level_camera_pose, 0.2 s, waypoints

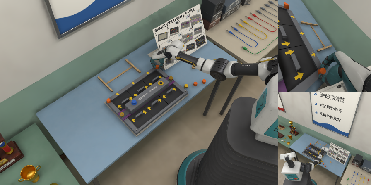R 110 1306 1119, 0 100 1, -95 -1 33, 18, tips 16 27 125, 25 59 125, 7 61 126, -10 43 56, -22 42 50. Base. Camera 1367, -1 82 57, 100 1 0
R527826530500600501405499533018t500500500i500500500m500500500r500500500l500500500 B500500500

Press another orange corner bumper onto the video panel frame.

R528826530500600500405500533033t500492499i500512500m500512499r500499502l500499501
